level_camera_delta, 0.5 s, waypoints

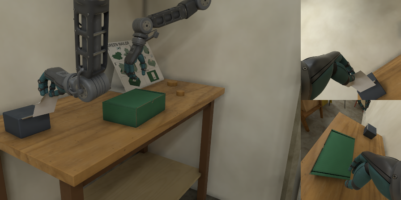R -47 268 1249, 27 94 22, -71 35 -61, 30, tips 15 24 125, 21 69 125, 4 69 125, -12 69 122. L -316 242 853, -58 69 43, 55 72 -41, 0, tips 15 -40 124, 22 -51 125, 4 -53 125, -13 -49 121. Base. Camera 419, 0 30 96, 100 -1 0

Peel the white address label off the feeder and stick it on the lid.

R500500500500500500499t500500500i500500500m500500500r500500500 L500500500500500500500t501491497i499507497m500502499r500500500 B500485518
